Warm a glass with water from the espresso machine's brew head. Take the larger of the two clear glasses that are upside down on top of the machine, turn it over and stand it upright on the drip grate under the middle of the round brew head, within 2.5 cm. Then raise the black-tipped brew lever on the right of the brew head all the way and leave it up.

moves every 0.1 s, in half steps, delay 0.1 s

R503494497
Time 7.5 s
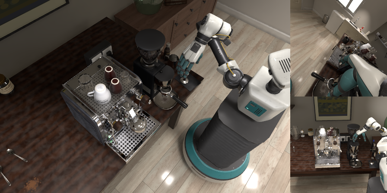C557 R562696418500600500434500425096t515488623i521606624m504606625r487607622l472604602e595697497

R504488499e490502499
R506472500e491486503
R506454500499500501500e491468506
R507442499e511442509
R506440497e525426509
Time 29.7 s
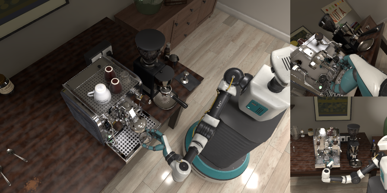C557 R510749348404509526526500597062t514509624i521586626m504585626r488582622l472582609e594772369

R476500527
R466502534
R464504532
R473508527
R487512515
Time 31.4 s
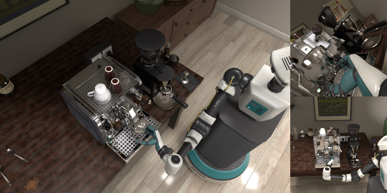C557 R502753356403509524524500597070t516504625i522590626m504589626r488586622l472585609e590775376

R548482495494492497500t500486498i500513498
R547478507487478493500r500510499l500509496
R538476522479466490500
R529474533475458486500l499505497
R525472537475454483500
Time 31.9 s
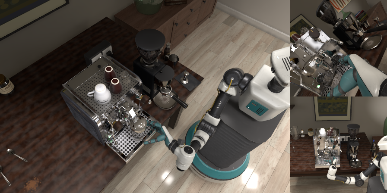C557 R511749357401516504506510599096t515488623i522606624m504606626r488607621l472603603e600782377

R508476542479458481500
R490484549482466481500
R473490549486476486500l501499501
R464496546490482490500
R464498532493484490500l500501500
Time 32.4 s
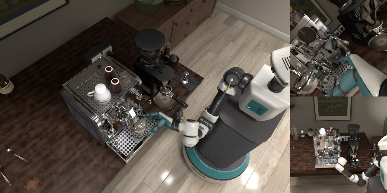C557 R509747367409528470478527594096t515488623i522606624m504606626r488607621l472604602e600788386

R466496517494486491500
R472494497496486493500
R480494483499488493500
R487494479500490494500
R489492480499490496500
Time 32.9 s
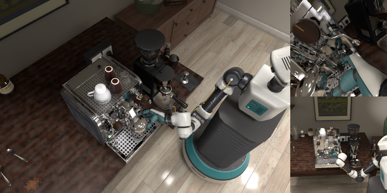C557 R502747368416533458468533589096t515488623i522606624m504606626r488607621l472604603e589787394

R493494487
hold
hold
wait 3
R504496499
hold
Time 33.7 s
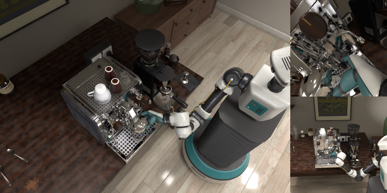C557 R500746366418534455466534588096t515487623i522606624m504606626r488607621l472604603e587785393

hold
hold
R513492490
R526490480501500499500
R534486472
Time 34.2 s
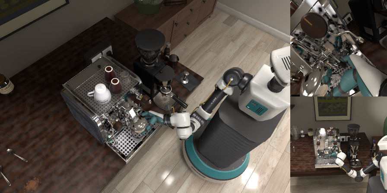C557 R501746364418534455466534588096t515487623i522607624m504606626r488607621l472604603e588785391

R537484469503498497500i499497501
R538480468503498494500
R536476471503500494500i499496501
R534470472501500496500i499496501
R531466475501500496500
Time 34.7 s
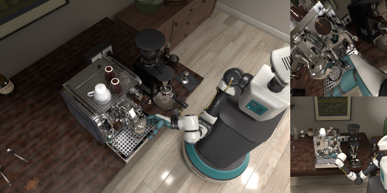C557 R510742357419538455467533588096t515487623i521607623m504606626r488607621l472604603e595782380

R528462478503500494500
R524460482504500496500
R519462485503500497500i500496501
R514464489503500497500
R511468492
